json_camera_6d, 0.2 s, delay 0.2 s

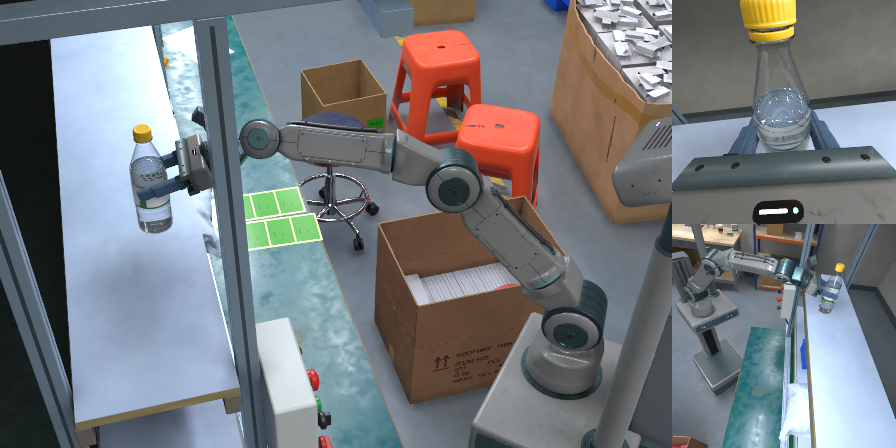R -343 -74 1568, -94 35 2, -22 -64 74, 58. Camera 2412, 0 -76 -65
{"arm": {"position": [-0.343, -0.074, 1.568], "rotation": [-0.271, -0.686, -0.675, -0.217, -0.640, 0.737], "gripper": 0.058}}

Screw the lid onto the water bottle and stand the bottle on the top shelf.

{"arm": {"position": [-0.343, -0.068, 1.573], "rotation": [-0.269, -0.686, -0.676, -0.218, -0.640, 0.737], "gripper": 0.053}}
